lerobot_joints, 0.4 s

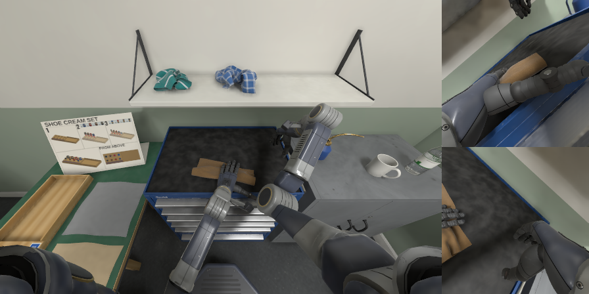R joints -8 52 35 82 -5 -107 -35, 565 -253 1072, -17 10 -98, 96 26 -14, 70, tips 15 4 124, 21 89 126, 4 89 125, -13 89 122, -27 91 109. L joints 71 -16 -98 94 -31 -37 19, 478 -54 921, 37 -12 -92, -89 23 -39, 96, tips 122 -2 33, 27 -143 98, 4 -153 102, -18 -143 99, -40 -123 85. Torso joints 687. Base. Head 0 46. Camera 113 -1 1550, 70 0 -72, 0 -100 0
{"right_j1.pos": -7.6, "right_j2.pos": 52.0, "right_j3.pos": 34.9, "right_j4.pos": 82.2, "right_j5.pos": -5.0, "right_j6.pos": -107.0, "right_j7.pos": -35.1, "right_grip.pos": 73, "right_thumb_x.pos": 15.1, "right_thumb_y.pos": 4.0, "right_thumb_z.pos": 124.2, "right_index_x.pos": 21.2, "right_index_y.pos": 89.2, "right_index_z.pos": 125.5, "right_middle_x.pos": 3.9, "right_middle_y.pos": 89.4, "right_middle_z.pos": 125.1, "right_ring_x.pos": -12.7, "right_ring_y.pos": 89.2, "right_ring_z.pos": 122.0, "right_little_x.pos": -27.4, "right_little_y.pos": 90.8, "right_little_z.pos": 108.7, "left_j1.pos": 70.6, "left_j2.pos": -16.4, "left_j3.pos": -98.2, "left_j4.pos": 93.6, "left_j5.pos": -31.0, "left_j6.pos": -37.2, "left_j7.pos": 18.6, "left_grip.pos": 100, "left_thumb_x.pos": 122.2, "left_thumb_y.pos": -1.8, "left_thumb_z.pos": 32.8, "left_index_x.pos": 27.0, "left_index_y.pos": -142.9, "left_index_z.pos": 97.9, "left_middle_x.pos": 4.1, "left_middle_y.pos": -153.3, "left_middle_z.pos": 101.8, "left_ring_x.pos": -17.7, "left_ring_y.pos": -143.0, "left_ring_z.pos": 99.2, "left_little_x.pos": -40.4, "left_little_y.pos": -122.9, "left_little_z.pos": 84.8, "t1.pos": 686.8, "forward.pos": 0.0, "left.pos": 0.0, "turn_left.pos": 0.0, "pan.pos": 0.1, "tilt.pos": 45.7}

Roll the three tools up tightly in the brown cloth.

{"right_j1.pos": -7.6, "right_j2.pos": 52.0, "right_j3.pos": 34.9, "right_j4.pos": 82.1, "right_j5.pos": -5.0, "right_j6.pos": -106.9, "right_j7.pos": -35.1, "right_grip.pos": 73, "right_thumb_x.pos": 15.2, "right_thumb_y.pos": 4.1, "right_thumb_z.pos": 124.2, "right_index_x.pos": 21.1, "right_index_y.pos": 89.4, "right_index_z.pos": 125.5, "right_middle_x.pos": 4.0, "right_middle_y.pos": 89.6, "right_middle_z.pos": 125.1, "right_ring_x.pos": -12.6, "right_ring_y.pos": 89.4, "right_ring_z.pos": 122.0, "right_little_x.pos": -27.2, "right_little_y.pos": 91.3, "right_little_z.pos": 108.5, "left_j1.pos": 71.1, "left_j2.pos": -16.9, "left_j3.pos": -98.6, "left_j4.pos": 94.1, "left_j5.pos": -30.8, "left_j6.pos": -38.0, "left_j7.pos": 17.9, "left_grip.pos": 100, "left_thumb_x.pos": 122.3, "left_thumb_y.pos": -2.7, "left_thumb_z.pos": 32.4, "left_index_x.pos": 26.8, "left_index_y.pos": -141.6, "left_index_z.pos": 99.5, "left_middle_x.pos": 4.1, "left_middle_y.pos": -153.2, "left_middle_z.pos": 101.9, "left_ring_x.pos": -17.8, "left_ring_y.pos": -142.8, "left_ring_z.pos": 99.4, "left_little_x.pos": -40.3, "left_little_y.pos": -122.8, "left_little_z.pos": 85.0, "t1.pos": 686.7, "forward.pos": -0.1, "left.pos": 0.0, "turn_left.pos": 0.0, "pan.pos": 0.2, "tilt.pos": 45.7}
